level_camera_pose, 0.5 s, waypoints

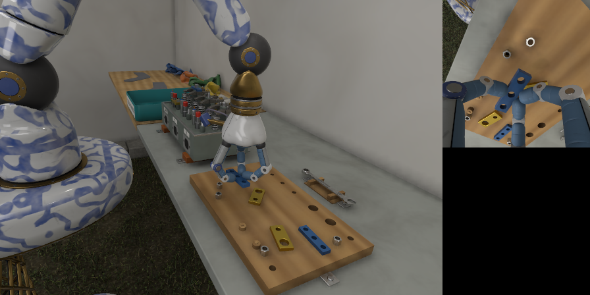R 52 298 505, 0 100 0, 87 0 50, 14, tips 0 -21 132, 7 9 129, -8 9 130. Base. Camera 354, 2 41 91, 100 -4 0
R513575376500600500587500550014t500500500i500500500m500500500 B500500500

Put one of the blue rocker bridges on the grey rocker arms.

R507562404500600500588500548000t500511493i497493496m505493495
